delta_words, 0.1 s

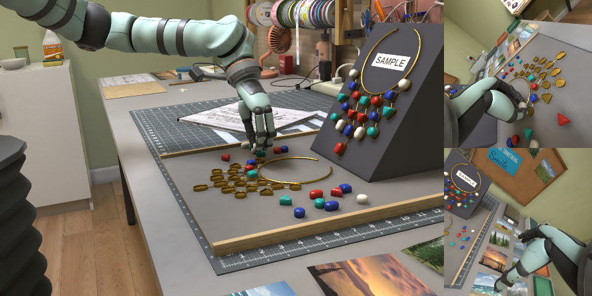R 23 -39 451, 0 100 0, 100 0 -10, 81, tips 13 -10 103, 18 89 104, 3 90 105. L 45 239 768, 0 100 0, -47 0 88, 9, tips 13 -28 104, 17 -51 105, 4 -48 105. Camera 286, -2 30 95, 100 7 0

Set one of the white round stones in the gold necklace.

R right 0 L left 22 up 10 tipaway 0 close 9t501496499i500504499m500501499
